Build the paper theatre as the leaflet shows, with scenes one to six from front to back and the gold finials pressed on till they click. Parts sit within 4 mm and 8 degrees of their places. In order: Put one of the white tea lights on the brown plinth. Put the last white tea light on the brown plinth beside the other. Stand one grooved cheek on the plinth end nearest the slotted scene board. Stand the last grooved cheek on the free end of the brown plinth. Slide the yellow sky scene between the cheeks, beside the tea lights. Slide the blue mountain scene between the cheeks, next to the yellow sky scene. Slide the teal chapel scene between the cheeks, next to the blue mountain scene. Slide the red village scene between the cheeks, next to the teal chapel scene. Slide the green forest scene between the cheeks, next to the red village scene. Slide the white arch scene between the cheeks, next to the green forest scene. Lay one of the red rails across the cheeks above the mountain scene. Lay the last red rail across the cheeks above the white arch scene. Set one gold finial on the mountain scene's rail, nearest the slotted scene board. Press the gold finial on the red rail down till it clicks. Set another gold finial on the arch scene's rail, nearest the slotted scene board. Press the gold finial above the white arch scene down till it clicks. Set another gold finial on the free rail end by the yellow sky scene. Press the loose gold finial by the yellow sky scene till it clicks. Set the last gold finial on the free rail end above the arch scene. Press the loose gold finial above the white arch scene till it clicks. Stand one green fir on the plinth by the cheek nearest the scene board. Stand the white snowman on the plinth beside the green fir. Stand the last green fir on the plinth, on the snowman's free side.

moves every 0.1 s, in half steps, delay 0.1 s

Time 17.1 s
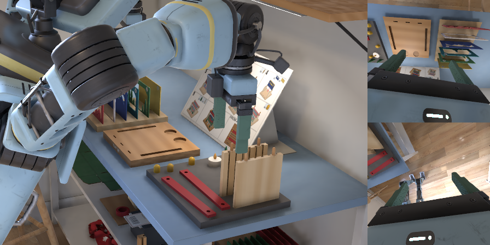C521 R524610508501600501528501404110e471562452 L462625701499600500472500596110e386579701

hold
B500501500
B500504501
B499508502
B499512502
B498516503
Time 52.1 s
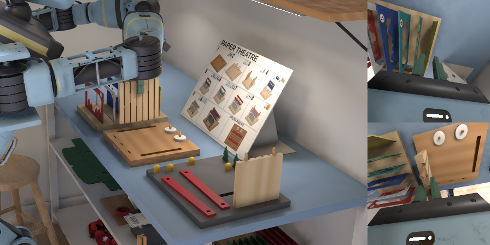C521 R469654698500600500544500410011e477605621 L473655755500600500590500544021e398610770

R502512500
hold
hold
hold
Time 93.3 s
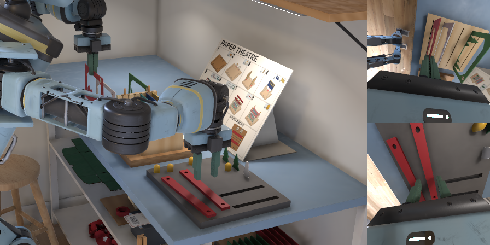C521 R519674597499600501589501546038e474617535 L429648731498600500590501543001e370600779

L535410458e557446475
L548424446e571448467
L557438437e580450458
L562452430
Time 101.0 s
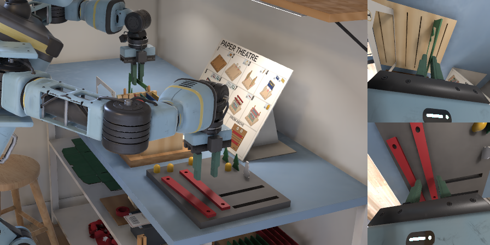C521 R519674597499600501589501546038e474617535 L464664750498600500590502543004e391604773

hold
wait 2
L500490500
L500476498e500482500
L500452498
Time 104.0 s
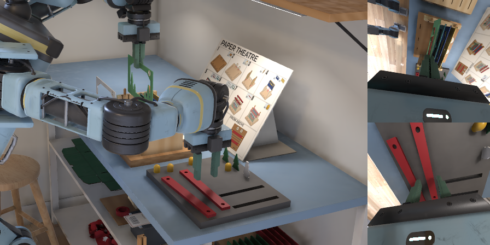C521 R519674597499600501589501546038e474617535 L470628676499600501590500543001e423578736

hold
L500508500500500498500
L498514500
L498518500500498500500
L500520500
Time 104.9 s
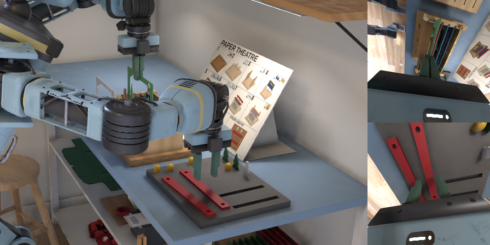C521 R519674597499600501589501546038e474617535 L470638676500600501590500544001e424582737

L500566500
L500564500
L500562500e506522501
L500554500e506518499
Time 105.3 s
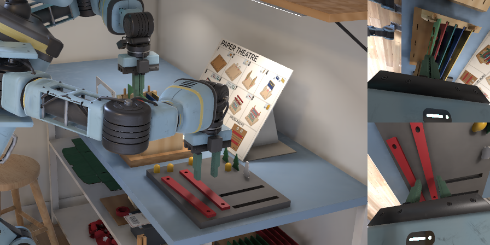C521 R519674597499600501589501546038e474617535 L470653676500600501590500544001e426589738

L500536500e504518502
L500522500
hold
L500502500
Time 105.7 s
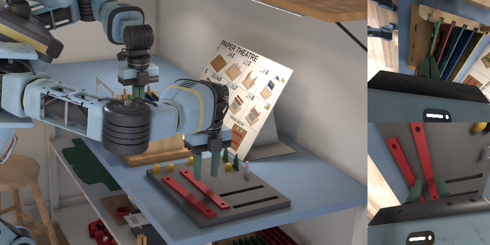C521 R519674597499600501589501546038e474617535 L470660676500600501590500544001e427593739

hold
hold
L500500500500500500511
hold
hold
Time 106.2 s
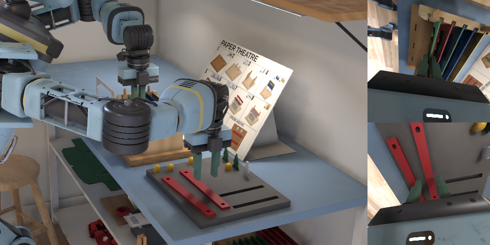C521 R519674597499600501589501546038e474617535 L470660676500600501590500544012e427593739

hold
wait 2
L500484500
L498464502
L492440517
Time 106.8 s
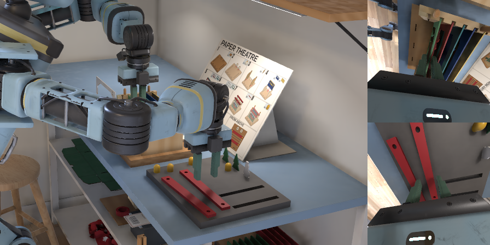C521 R519674597499600501589501546038e474617535 L470659676500600501590500544012e426593739

L480428535500500500510
L465442561e452466550
L455466582e437476566
L449484593
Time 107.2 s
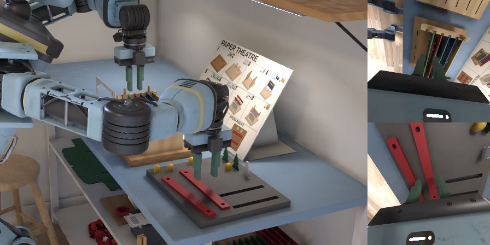C521 R519674597499600501589501546038e474617535 L466645684500600501590500544022e420586745

L447496595
L449504595500500502500
L449506595e417516564
L447508595e412512557
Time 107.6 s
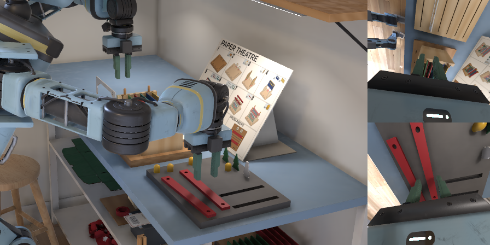C521 R519674597499600501589501546038e474617535 L455644704500600500590500544022e403587762

L447508593500502502500
L449514593
L452522588
L460536571
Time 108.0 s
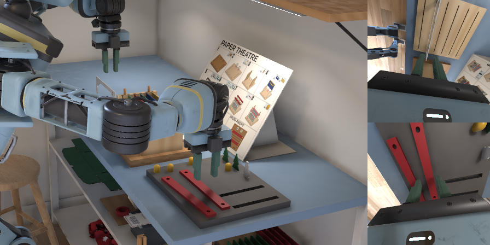C521 R519674597499600501589501546038e474617535 L444646725499600500590501543022e384592774

L472546550
L487538526
L497524506
L502512500
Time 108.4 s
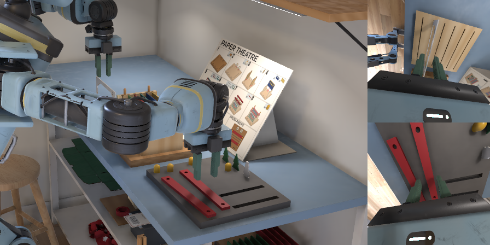C521 R519674597499600501589501546038e474617535 L437654737499600500590501543022e372599778

hold
hold
hold
L500508500500500500497e498496500
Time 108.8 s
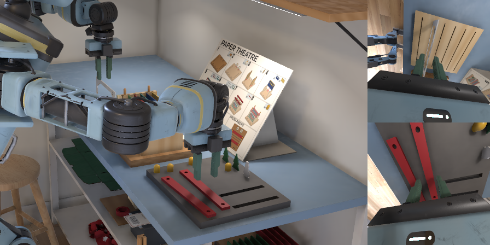C521 R519674597499600501589501546038e474617535 L437656737499600500590501543022e373599778

L498520500
L498530500
L500536500
L500528498
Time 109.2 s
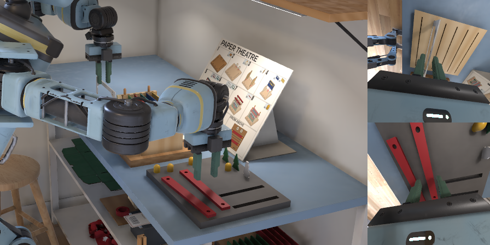C521 R519674597499600501589501546038e474617535 L437660737498600500590501543019e373600778

L500516500
hold
hold
L500500500500500500481
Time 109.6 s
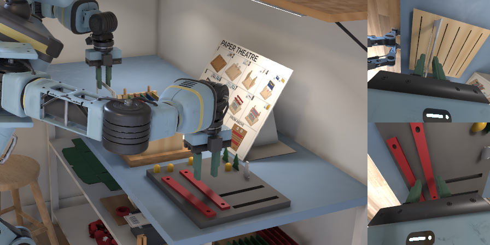C521 R519674597499600501589501546038e474617535 L437664737498600500590501543019e373602778

hold
hold
hold
hold
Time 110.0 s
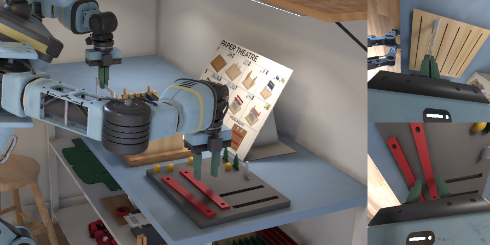C521 R519674597499600501589501546038e474617535 L437664737498600500590501543001e373602778

hold
L500490500
L500476500
L500454498
L502434498e498470496
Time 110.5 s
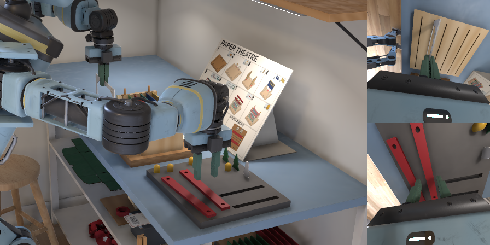C521 R519674597499600501589501546038e474617535 L437660737498600500590501543001e373601778

L505416491
L506404483
L511402473
L518406464e534448478
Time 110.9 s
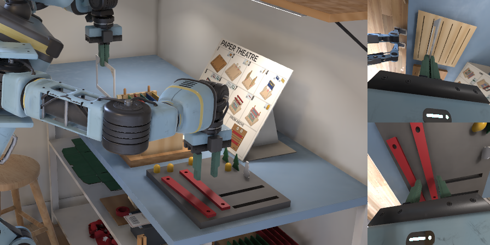C521 R519674597499600500589501546038e474617535 L438641734499600500590501543001e374594777

L524414451502500500500
L529422438
L532436430
L535446423
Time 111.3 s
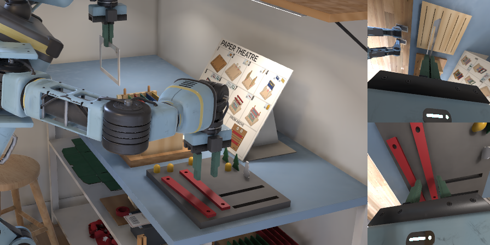C521 R519674597499600500589501546038e474617535 L444623722499600501590500543001e383583771

L540458415e562456448
L542468410e563458440
L543476408e565468438
L543484408e565476434
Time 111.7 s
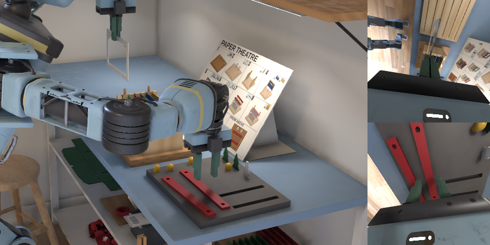C521 R519674597499600500589501546038e474617535 L452614704499600501590501543001e398573759

L543492408e562480430
L543502408e558486429
L540522413
L535544425
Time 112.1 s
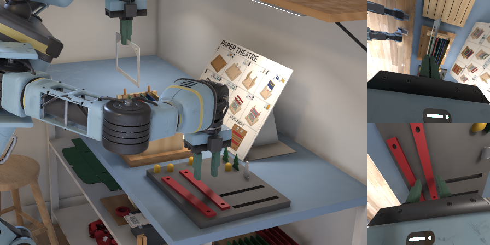C521 R519674597499600500589501546038e474617535 L462613683499600502590500543001e411569743

L524558451
L512560478e519522492
L503546494e506514503
L500526500
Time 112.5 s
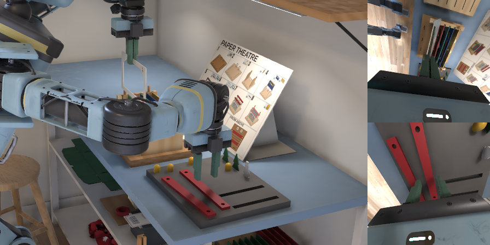C521 R519674597499600500589501546038e474617535 L466625674499600502590500543001e420573735

L500510500
hold
hold
R500512500500500498496 L500506500500498498500
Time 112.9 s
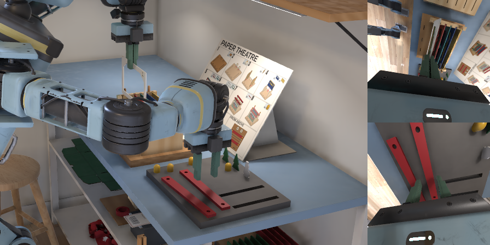C521 R519674597499600501589501546038e474617535 L466628674499600501590500543001e420574736

R500524502 L500514500
R500538502 L500518502
R500542502 L500522502
R500534500 L500534500
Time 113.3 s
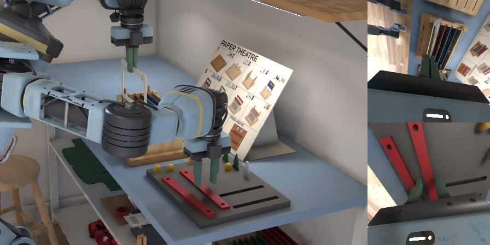C521 R519680598500600500589500546034e474619535 L466631674500600501590499544001e421575736

R500518500502500498466 L500548500
R500508500 L500558500e508520503
L500564500
L502566498
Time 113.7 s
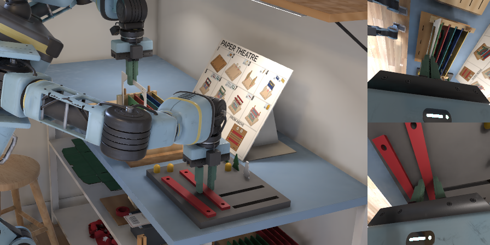C521 R519683598501600501589499546023e474621535 L466642674500600501590499544001e422579737

L502564500
L500560500
L500554500
L500538500e506512497
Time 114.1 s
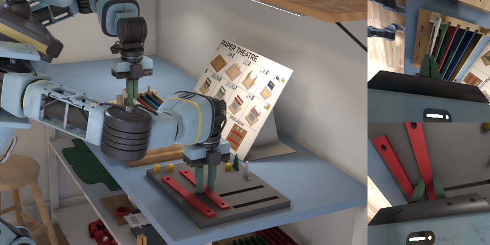C521 R519683598501600501589499546023e474621535 L466655674500600501590499544001e425586738

L500522500
L502508498
hold
hold
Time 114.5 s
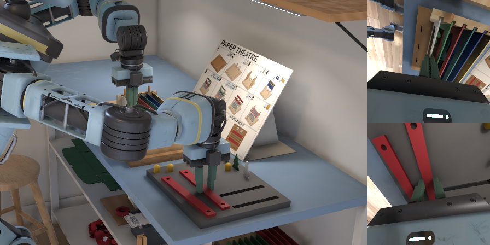C521 R519683598501600501589499546023e474621535 L466660674500600501590499544001e426588738

L500500500500500500511
hold
hold
hold
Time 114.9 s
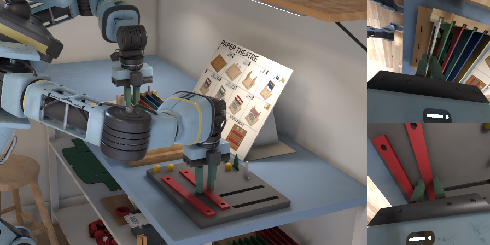C521 R519683598501600501589499546023e474621535 L466660674500600501590499544012e426588738

hold
hold
R500488500 L500484500
R500468502 L498466504
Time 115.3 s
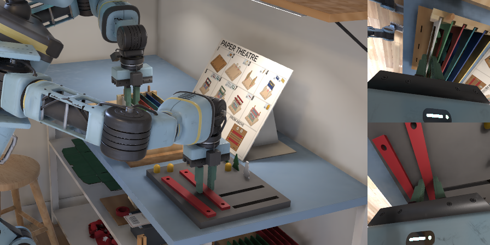C521 R519683598501600501589499546023e474621535 L466659674500600501590499544012e426588738

R497436508 L493446523
R494414517e507466507 L481436545
R490402533 L472446570
R482406549 L464466589e437484566
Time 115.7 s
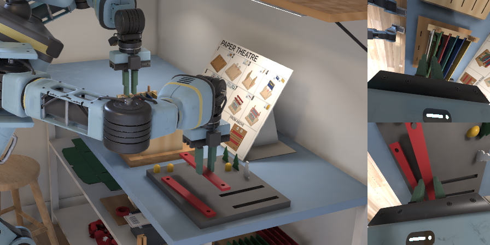C521 R519668600501600501589499546023e475616535 L463647681500600501590499544012e421584742

R477418561 L461482599500500502500
R474426572 L462486601
R471436580500502502500 L461486599
R468444586e526470565 L461486599e420508558
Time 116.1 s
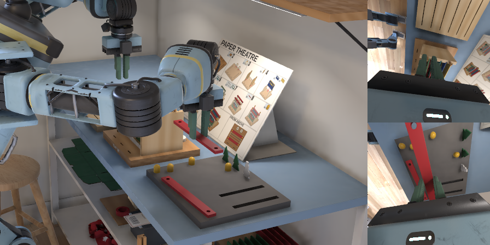C521 R513651614501600501589499546023e479610544 L455643702500600501590500544012e406583758

R466454591500502500500e525468572 L461488599500500502500e418508552
R465460593e521474576 L461488599e419514546
R465466595e518478580 L462488601e418522542
R463470597 L461488599500502500540e419520534
